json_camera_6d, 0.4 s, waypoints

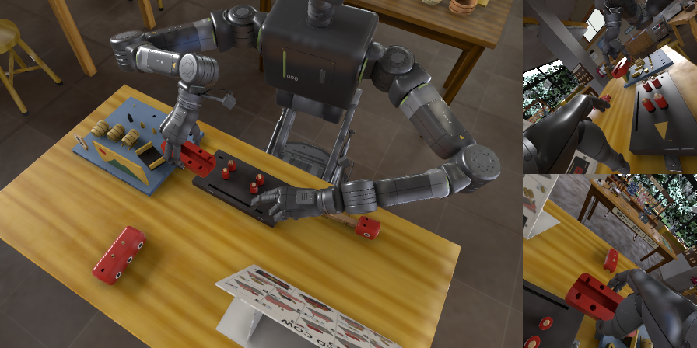R -195 -55 951, -2 55 83, -57 68 -46, 54, tips 15 11 124, 24 80 125, 6 80 125, -10 42 56, -22 42 51. L 37 91 923, -44 45 78, 89 33 31, 96, tips 15 12 123, 23 -106 124, 6 -106 125, -10 -40 66, -21 -39 60. Base. Camera 900, 1 -55 -83
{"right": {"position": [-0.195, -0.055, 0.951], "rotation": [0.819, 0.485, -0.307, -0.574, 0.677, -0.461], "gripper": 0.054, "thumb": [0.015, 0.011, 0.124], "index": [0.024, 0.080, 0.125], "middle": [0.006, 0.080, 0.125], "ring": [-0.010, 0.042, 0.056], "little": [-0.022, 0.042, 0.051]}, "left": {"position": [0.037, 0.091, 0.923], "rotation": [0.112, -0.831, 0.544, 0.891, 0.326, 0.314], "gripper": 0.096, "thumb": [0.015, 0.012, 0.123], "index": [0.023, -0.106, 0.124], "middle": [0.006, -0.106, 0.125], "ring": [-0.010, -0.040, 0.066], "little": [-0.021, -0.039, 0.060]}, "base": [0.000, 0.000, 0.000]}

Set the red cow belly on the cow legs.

{"right": {"position": [-0.071, -0.043, 0.961], "rotation": [0.845, 0.453, -0.284, -0.535, 0.701, -0.472], "gripper": 0.039, "thumb": [0.017, 0.039, 0.119], "index": [0.023, 0.065, 0.123], "middle": [0.006, 0.066, 0.121], "ring": [-0.011, 0.043, 0.056], "little": [-0.022, 0.042, 0.051]}, "left": {"position": [0.038, 0.091, 0.923], "rotation": [0.112, -0.831, 0.545, 0.891, 0.326, 0.314], "gripper": 0.096, "thumb": [0.015, 0.012, 0.123], "index": [0.023, -0.106, 0.124], "middle": [0.005, -0.106, 0.125], "ring": [-0.010, -0.040, 0.066], "little": [-0.021, -0.039, 0.060]}, "base": [0.000, 0.000, 0.000]}
